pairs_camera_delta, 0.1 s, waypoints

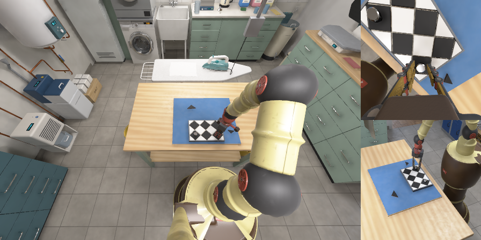R 288 99 945, 0 51 86, 60 -69 41, 36. Base. Camera 1809, 0 -51 -86

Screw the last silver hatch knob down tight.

position x=+0 y=+0 z=+0 rotation rx=-0.2 ry=+0.5 rz=+0.7 grip=-19 | base forward=+0 left=+0 turn_left=+0.0
